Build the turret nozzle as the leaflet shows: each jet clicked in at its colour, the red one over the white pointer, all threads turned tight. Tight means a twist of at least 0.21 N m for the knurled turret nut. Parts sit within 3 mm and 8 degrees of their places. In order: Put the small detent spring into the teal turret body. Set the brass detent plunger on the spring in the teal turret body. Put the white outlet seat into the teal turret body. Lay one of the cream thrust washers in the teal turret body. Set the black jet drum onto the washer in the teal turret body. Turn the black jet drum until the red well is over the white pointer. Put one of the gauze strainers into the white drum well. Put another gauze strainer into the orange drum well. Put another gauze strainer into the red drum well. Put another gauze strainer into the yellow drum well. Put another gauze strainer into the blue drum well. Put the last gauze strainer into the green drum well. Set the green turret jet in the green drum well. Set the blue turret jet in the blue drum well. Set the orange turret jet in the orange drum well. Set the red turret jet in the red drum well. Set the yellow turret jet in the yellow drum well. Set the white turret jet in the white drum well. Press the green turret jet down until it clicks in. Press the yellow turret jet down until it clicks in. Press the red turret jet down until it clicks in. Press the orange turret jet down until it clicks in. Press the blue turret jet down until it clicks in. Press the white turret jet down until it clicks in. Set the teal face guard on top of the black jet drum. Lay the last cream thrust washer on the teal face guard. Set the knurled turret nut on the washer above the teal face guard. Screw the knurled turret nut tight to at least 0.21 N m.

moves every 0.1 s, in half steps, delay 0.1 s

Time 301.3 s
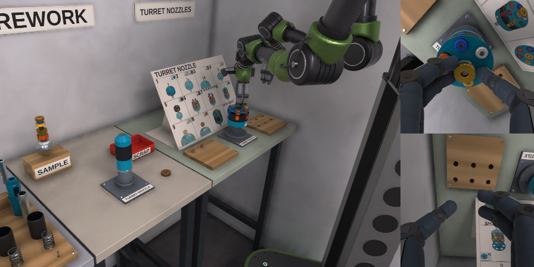C527 R577602571500600500447500415026t500478646i512521647m488521646e625553492 L544614535500600500495500600022t500519645i512481647m488478647e570549435

Lt500496498i500505498m500506499
Lt500491496i500509497m500510498
L500498497500508500500t500493496
L502498496500538500500t500491496i500510497m500509497
L503498498500570500500t500489495i500511496m500510496
L503498498500592500500t500487495i500511496
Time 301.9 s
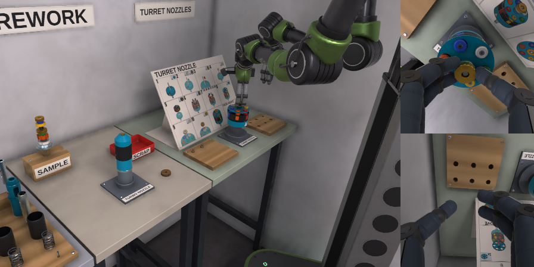C527 R577602571500600500447500415026t500478646i512521647m488521646e625553492 L544614535500600500513500599018t500517644i512483646m488481646e569549436

L503498498500600500500t500485494i500512496m500511497
L503498498502604499500t500483493i500514495m500512496
L502498496502604499500t500481492i500516494m500514495
L502498496502604499500
L503496495500604500500
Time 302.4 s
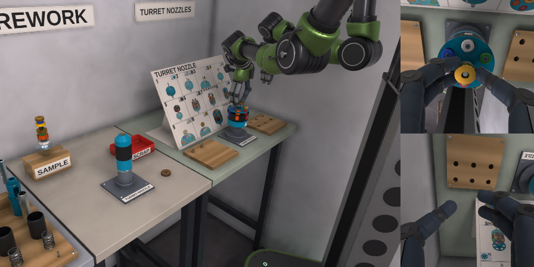C527 R577602572500600500447500415026t500478646i512521647m488521646e625553492 L544615535500600500578500562017t500517644i512484646m488482646e563544445

L503496495500604500500i500515494
L502498493499604498500
L503498490499604498500t500482492i500510496m500515495
L501498489499606498500
L500498490500606500500
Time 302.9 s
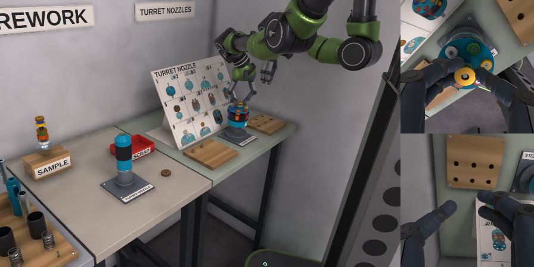C527 R577602572500600500447500415026t500478646i512521647m488521646e626553492 L545615534500600500599500490016t500517644i512486645m488482646e558534459

L499498493500598500500
L500498497500566500500i500515494m500512495
L500498497
hold
L503498500500504500500i500518493m500510496
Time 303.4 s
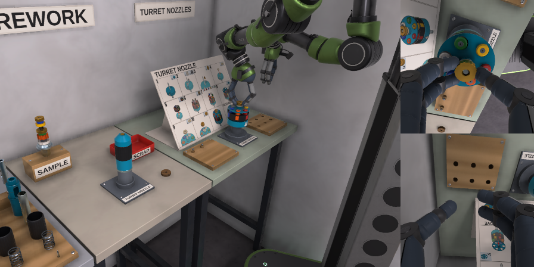C527 R577602571500600500447500415026t500478646i512521647m488521646e625553492 L544614533501600500585500448017t500517644i512482646m488485645e556526467

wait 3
Lt500487495i500513496m500507498
Lt500496499i500504499m500502499
Lt500501500i500499500m500499500
L503498500t500502500i500498500m500498500
Lt500503500i500497500m500497500
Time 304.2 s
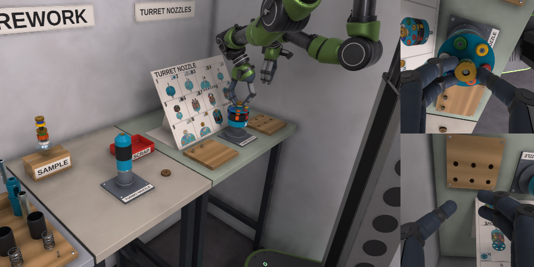C527 R577602571500600500447500415026t500478646i512521647m488521646e625553492 L544614533501600500585499447021t500519645i512480646m488483646e556525468

Lt500503500i500497500m500497500
hold
hold
L500498497501490502500t500501500i500499500m500498500
L500498497501458502500t500502500
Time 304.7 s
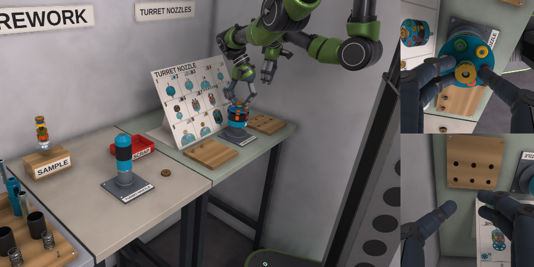C527 R577602572500600500447500415026t500478646i512521647m488521646e626553492 L544614534501600500585500447027t500522645i512477646m488479646e556525468

L502500499500422500500i500499500m500497501
L502500499500396500500t500502501
L502498499500388500500
L503498498500386500500
L503498498502394499500
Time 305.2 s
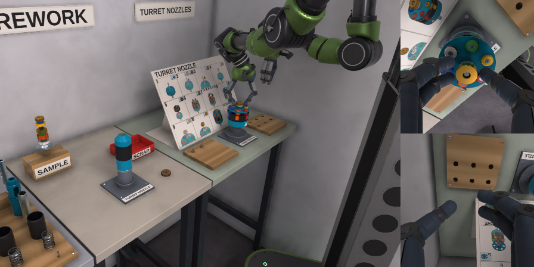C527 R577602571500600500447500415026t500478646i512521647m488521646e626553492 L544614534499600500600501508032t500525646i512476647m488477647e559537454

L503498498502426499500
hold
hold
Lt500494500i500505500m500505500
hold
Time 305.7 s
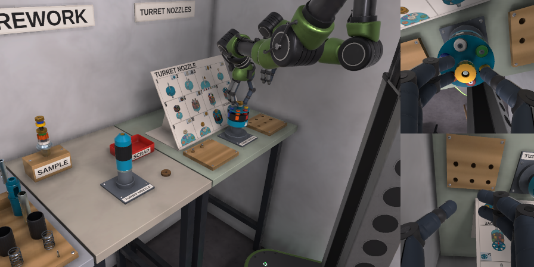C527 R577602571500600500447500415026t500478646i512521647m488521646e625553492 L544614534500600500588500547031t500525646i512476647m488477647e561542448

Lt500494500i500505500m500505500
Lt500495500i500505500m500505500
Lt500498500i500501500m500501500
Lt500490496i500506498m500508497
Lt500482491i500512495m500514494
Lt500479490i500515494m500517493
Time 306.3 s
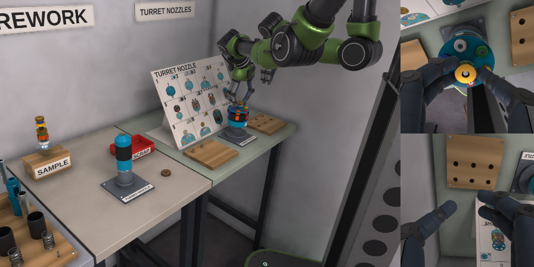C527 R577602571500600500447500415026t500478646i512521647m488521646e625553492 L544614534500600500588500547019t500518645i512483646m488481647e561542448

L500498497500508500500
L502498496500542500500t500480490i500515494m500518493
L501498494500578500500
L501496494500604500500
L501496494500614500500
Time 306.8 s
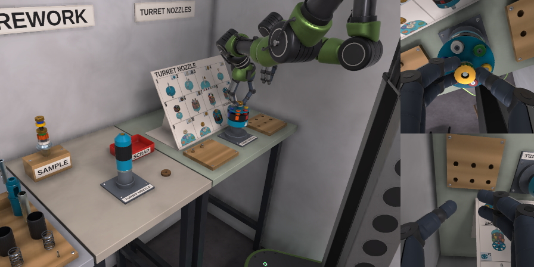C527 R577602571500600500447500415026t500478646i512521647m488521646e626553492 L544615534499600500598501521017t500517644i512483646m488483646e559537454

L500496497500618500500t500479491i500517494m500514495
L500496497499610498500
L500494500499576498500i500518493m500510496
Li500520492m500508497
Li500521491m500505498
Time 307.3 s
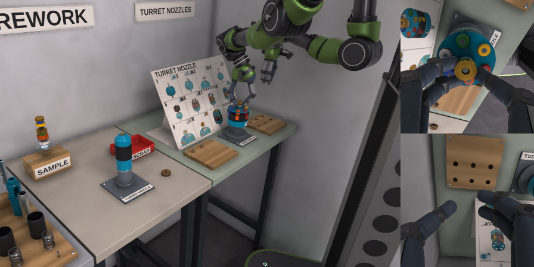C527 R577602571500600500447500415026t500478646i512521647m488521646e625553492 L544615533500600500587500450013t500516644i512480646m488490644e556526467

hold
hold
L504494505502502499500t500486495i500516495m500503499
Lt500496499i500505499m500501500
Lt500501500i500499500m500499500
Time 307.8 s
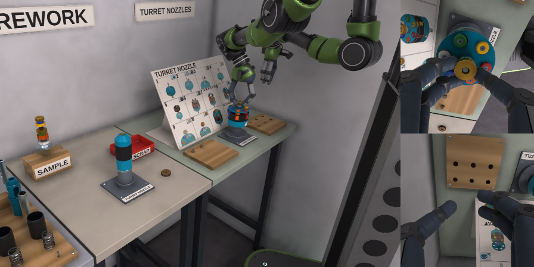C527 R577602571500600500447500415026t500478646i512521647m488521646e625553492 L544615533500600500585500448013t500516644i512480646m488490644e556525468

Lt500502500i500498500m500498500
Lt500503500i500497500m500496500
Lt500504500i500496500m500494500
Lt500511500i500491500m500482501
Li500494500m500479502
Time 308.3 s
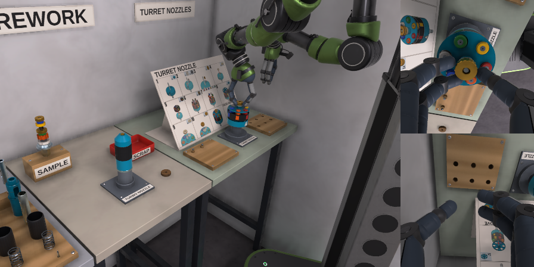C527 R577602571500600500447500415026t500478646i512521647m488521646e625553492 L544614533501600500585499448027t500523645i512474647m488483645e556525468

L504498499t500507501m500480501
Lm500494501
Lm500501501
hold
Lm500503500
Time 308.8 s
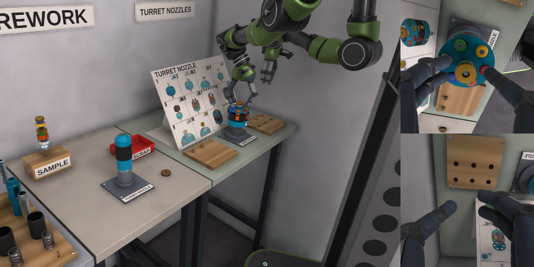C527 R577602572500600500447500415026t500478646i512521647m488521646e626553492 L544614534501600500585500447043t500530646i512471647m488469647e556525468

hold
hold
L502482499
L500464497t500504500i500496500m500496500
L497458500501496502500t500512500i500488500m500488500
L494462505500490500500t500513500i500487500m500487500
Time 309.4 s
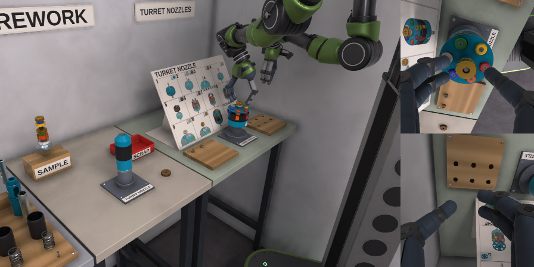C527 R577602572500600500447500415026t500478646i512521647m488521646e626553492 L544610534500600500585500448050t500534646i512467647m488467647e557528465

L487474510500480500500
L480482513500470500500
L474488505500462500500
L469490494500458500500t500501500
L471488472500456500500
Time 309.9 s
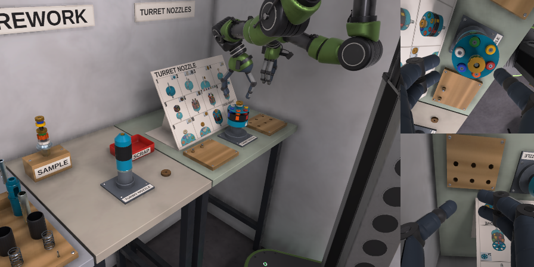C527 R577602572500600500447500415026t500478646i512521647m488521646e625553492 L539606536500600500595500468069t500543646i512458647m488458647e555528464

L470482452501456502500
L470480432501456502500
L469478422500456500500
L469478412500456500500
L468476408500456500500
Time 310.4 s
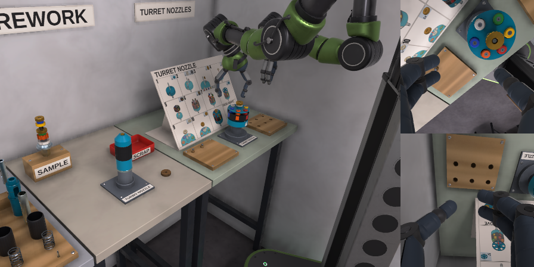C527 R577602571500600500447500415026t500478646i512521647m488521646e626553492 L533602522500600500600500501069t500544646i512458647m488458647e556541446

L468478408500458500500
L471478411500460500500
L476482425500468500500
L483484442500476500500
L491490466
